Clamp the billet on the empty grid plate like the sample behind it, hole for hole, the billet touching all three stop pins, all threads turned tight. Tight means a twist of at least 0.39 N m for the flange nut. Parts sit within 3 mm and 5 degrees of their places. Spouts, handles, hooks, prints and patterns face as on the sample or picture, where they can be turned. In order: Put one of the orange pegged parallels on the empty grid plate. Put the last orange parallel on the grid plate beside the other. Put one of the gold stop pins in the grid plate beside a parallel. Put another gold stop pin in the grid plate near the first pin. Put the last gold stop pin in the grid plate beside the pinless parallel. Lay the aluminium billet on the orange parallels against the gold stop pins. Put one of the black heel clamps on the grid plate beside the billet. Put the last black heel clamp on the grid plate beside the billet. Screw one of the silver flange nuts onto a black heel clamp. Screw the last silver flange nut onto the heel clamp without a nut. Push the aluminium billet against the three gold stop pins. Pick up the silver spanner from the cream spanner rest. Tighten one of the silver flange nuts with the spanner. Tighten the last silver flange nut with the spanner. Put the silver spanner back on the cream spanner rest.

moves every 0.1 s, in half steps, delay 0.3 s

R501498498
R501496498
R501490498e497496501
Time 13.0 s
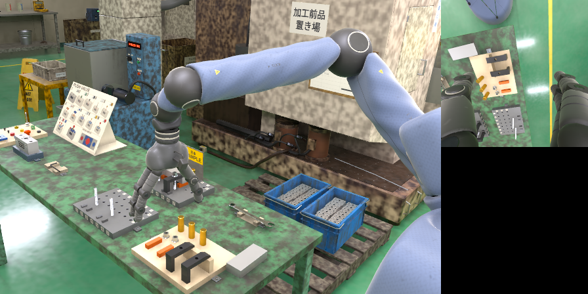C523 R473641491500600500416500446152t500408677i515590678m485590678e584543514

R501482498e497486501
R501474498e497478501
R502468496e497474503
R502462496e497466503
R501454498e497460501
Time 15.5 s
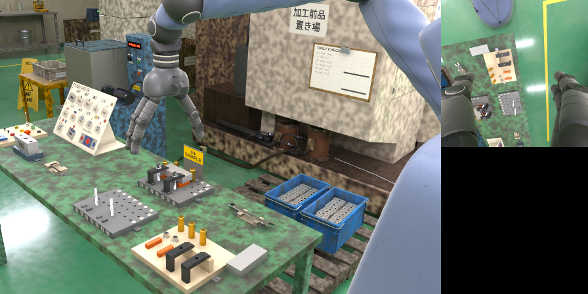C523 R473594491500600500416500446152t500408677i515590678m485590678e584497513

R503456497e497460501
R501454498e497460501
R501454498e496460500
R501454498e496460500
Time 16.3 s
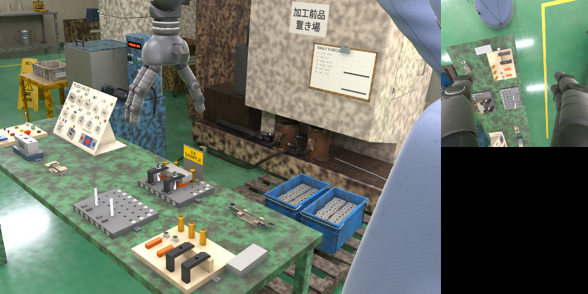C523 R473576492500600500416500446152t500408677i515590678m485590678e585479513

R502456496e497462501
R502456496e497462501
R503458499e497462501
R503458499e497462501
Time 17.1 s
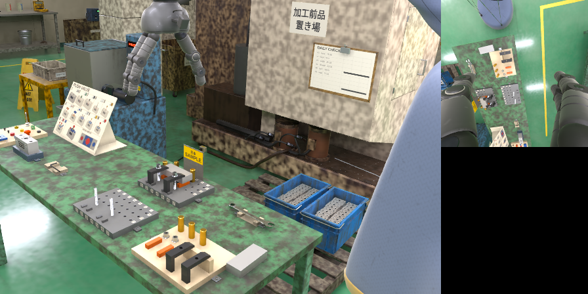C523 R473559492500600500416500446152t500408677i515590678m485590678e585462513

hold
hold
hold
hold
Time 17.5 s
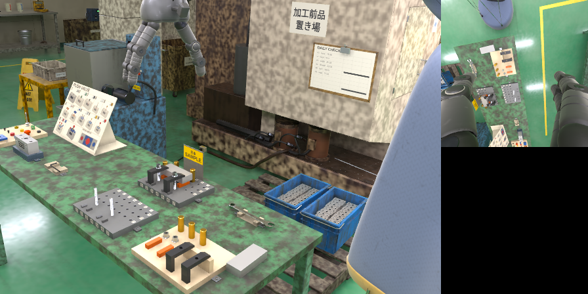C523 R473554491500600500416500446152t500408677i515590678m485590678e584456514

B501500502
B504502510
R501496498 B509504524
B514507539
B519509552
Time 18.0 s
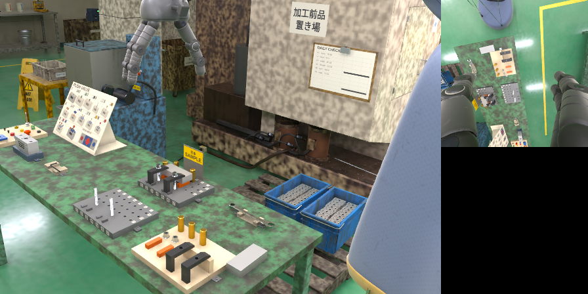C523 R473553491500600500416500445152t500408677i515590678m485590678e584456514

B523511562
B526512570
B528514575
B528514577
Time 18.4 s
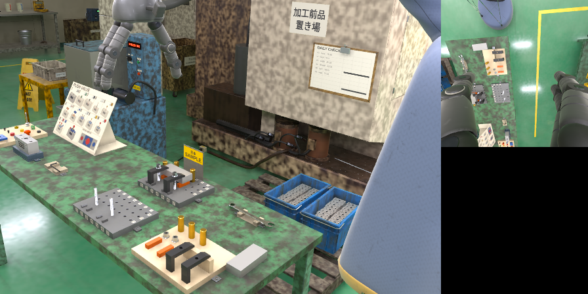C523 R458553476500600500423500436152t500408677i515590678m485590678e568456512

B527514576
B526513572
B524512565
B521510555
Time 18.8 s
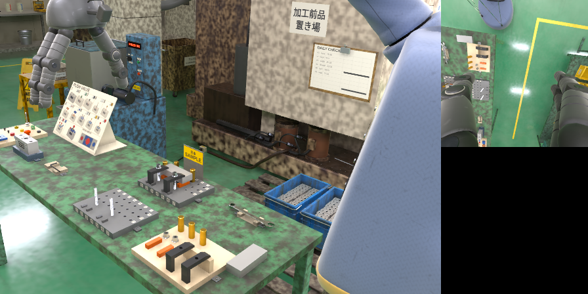C523 R436553445500600500439500421152t500408677i515590678m485590678e538456504

B516508543
B511505529
B505502514
hold
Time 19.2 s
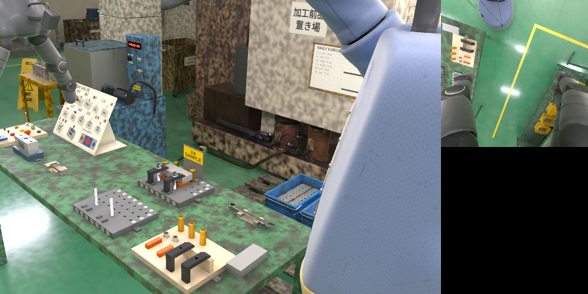C523 R424553415500600500454500411152t500408677i515590678m485590678e512455491

hold
hold
hold
hold
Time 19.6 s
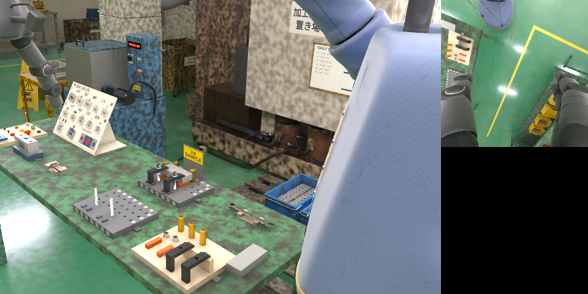C523 R422553409500600500457500410152t500408677i515590678m485590678e505455486

hold
hold
hold
hold
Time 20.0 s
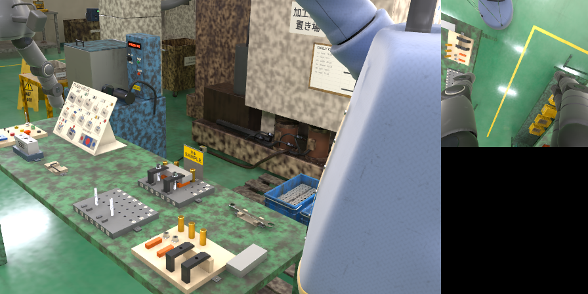C523 R422553409500600500457500410152t500408677i515590678m485590678e505456486

hold
R504510510t500507500i500494500m500494500
R509526525500498500500t500512500i500488500m500488500
R515550547500492500500t500511500i500489500m500489500
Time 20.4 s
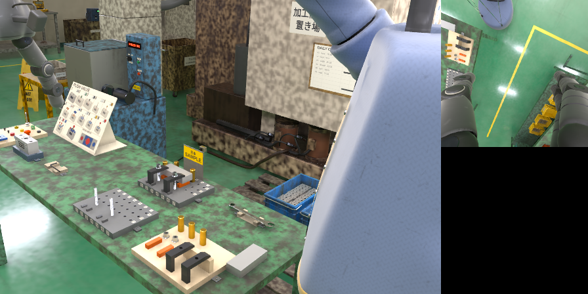C523 R422553409500600500457500410152t500408677i515590678m485590678e505455486

R521568565500486500500t500509499i500490499m500490499
R524576574500482500500t500507500i500489500m500489500e493524581
R525578577500478500500t500506500i500489500m500489500e496524578
R526578575500478500500t500506500i500488500m500488500e497526576
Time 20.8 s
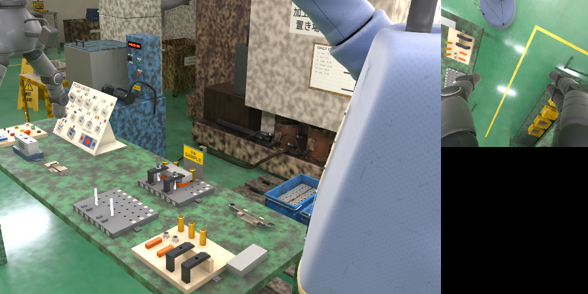C523 R424561416500600500461500408135t500420677i515578679m485578679e504457493

R525580573500478500500t500507500i500489500m500489500e496530574
R523580572500478500500t500507500i500489500m500489500e496530568
R522580574500476500500t500508500i500488500m500488500
R522578574500476500500t500508500i500488500m500488500
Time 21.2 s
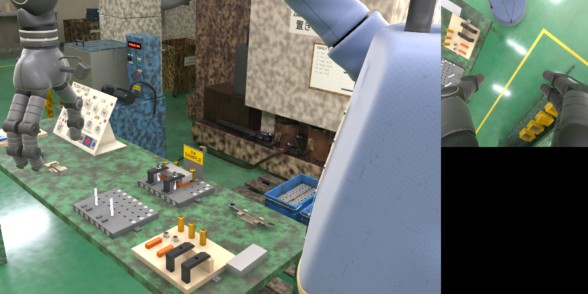C523 R428578432500600500475500403112t500429677i515564678m485564678e503462510

R523578572500478500500t500509500i500488500m500488500
R524580574501478498500t500509500i500488500m500488500e500532554
R523580572501478498500t500509500i500488500m500488500e501530550
R523580572502478501500t500509500i500488500m500488500
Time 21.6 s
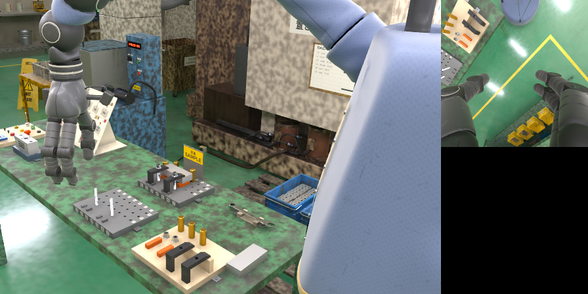C523 R433595448500600499492499400089t500438677i515550678m485550678e503468525

R523580572502478501500t500511500i500488500m500488500
R524580574500478500500t500511500i500487500m500487500
R522580574500478500500t500512500i500487500m500487500e503538551
R522580574500478500500t500512500i500494500m500494500e505536547
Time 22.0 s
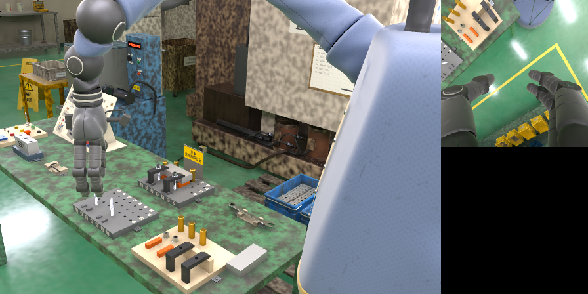C523 R437612464500600500508500400063t500450677i515535678m485535678e504475536

R523578572502478501500t500513500i500495500m500495500e504540545
R523580572502478501500t500513500e504550553
R523580570500478500500t500503499i500496499m500496499e504574571
R523580572500478500500t500512496i500490497m500490497e507584578
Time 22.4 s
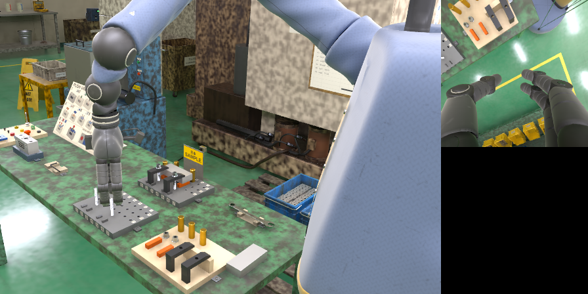C523 R441629480501600499524499403036t500465677i515523678m485523678e504482547

R522582574502476501500t500503499i500499499m500499499e512596583
R522580574501478503500t500512497i500494498m500494498e519592577
R523582572500478500500t500499502i500505502m500505502e524600579
R523580570502478501500t500499502e526592569
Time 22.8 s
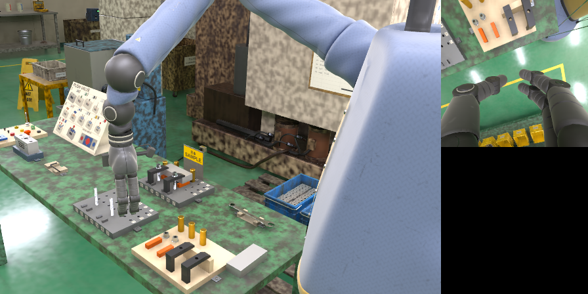C523 R445646496501600499539499408017t500477675i515516677m485516677e506496561

R522582569502478501500e531600568
R522580569502478501500i500502500m500502500e531588558
R522582569500478500500e537590558
R522584569499476502500e542594556
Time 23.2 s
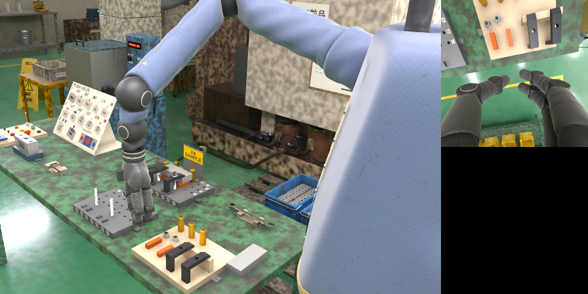C523 R449664512500600500554500416018t500478676i515520678m485520678e510515576

R522584569499478502500e550604557
R522576563502484501500e541588543
R518566551502490501500
R509546532
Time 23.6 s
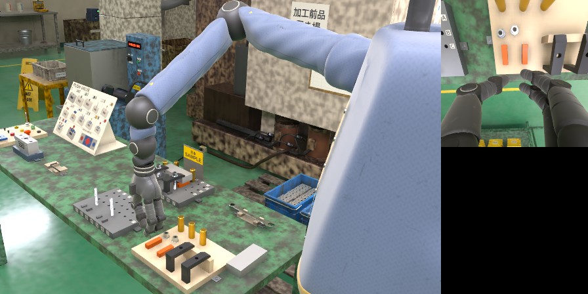C523 R453681527500600499567499426020t500478677i515521678m485521678e518533588

R507532516502498501500e514542512
R502512505e516538513
Re511526509
hold
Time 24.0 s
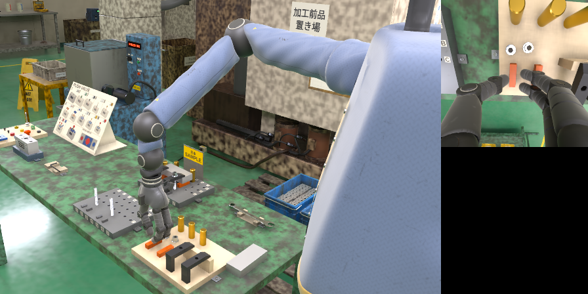C523 R456694537500600499572499430020t500478677i515521678m485521678e524547595

hold
hold
hold
hold
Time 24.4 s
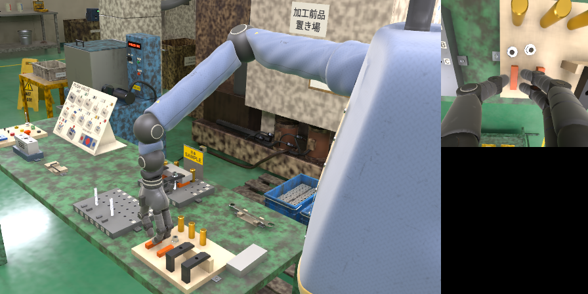C523 R456696537500600500572500431020t500478677i515521678m485521678e526551596

hold
R502496496
R502494494
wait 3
R497504497
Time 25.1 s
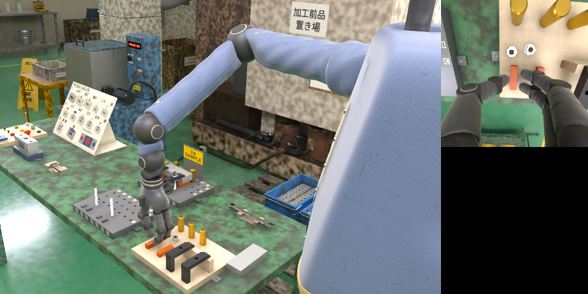C523 R456695537500600500572500431020t500478677i515521678m485521678e526551596

R493510495
R495516496
R499516497
R501514498
R501508498
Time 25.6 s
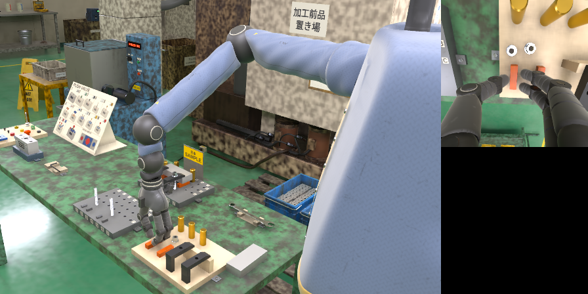C523 R456697537500600500572500431020t500478677i515521678m485521678e525552596

R502502496
hold
R502498496t500505500i500496500m500496500
Ri500495500m500495500
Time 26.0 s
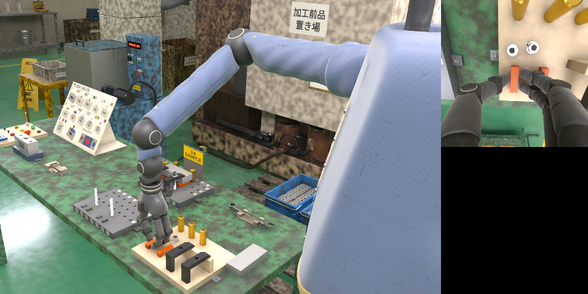C523 R455700537500600500572500430020t500478677i515521678m485521678e525555595

Rt500506500i500495500m500495500
Rt500500499i500495500m500495500
Rt500503498i500498499m500498499
Rt500508497i500496498m500496498
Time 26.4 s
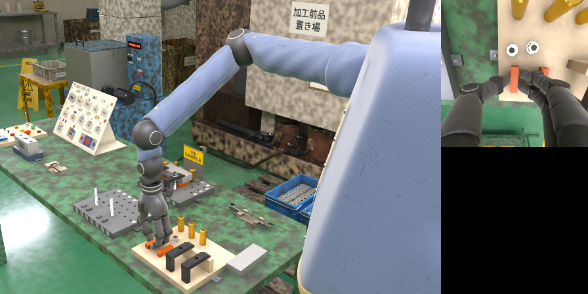C523 R455700537500600500572500431014t500481677i515518678m485518678e525555595

Rt500513495i500494497m500494497
Ri500493497m500493497
Rt500511496
hold
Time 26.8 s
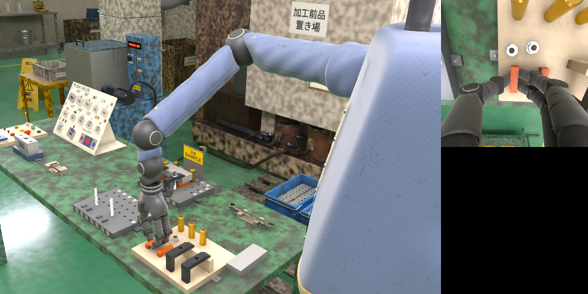C523 R455700537500600500572500431012t500482676i515516678m485516678e525555595

hold
R501490498
R501484498
R502474496
R498468499
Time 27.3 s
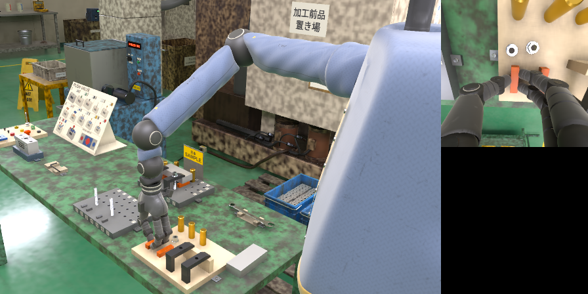C523 R455700537500600500572500431011t500483676i515516678m485516678e525555595

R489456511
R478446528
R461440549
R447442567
